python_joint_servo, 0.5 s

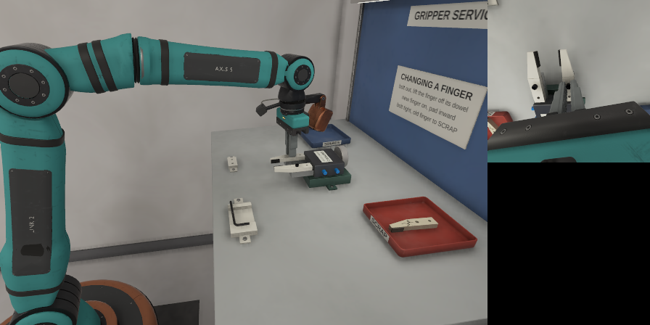R joints 7 13 87 0 80 5, 780 -94 936, 0 0 -100, 21 98 0, 9. Base. Camera 330 -656 1291, 41 78 -47, 87 -49 -6
arm.servo_j([0.130, 0.219, 1.526, -0.001, 1.391, 0.087])
arm.gripper.move(0.009)
base.move(0.000, 0.000, 0.000)

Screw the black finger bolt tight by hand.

arm.servo_j([0.130, 0.222, 1.525, -0.003, 1.398, 1.371])
arm.gripper.move(0.000)
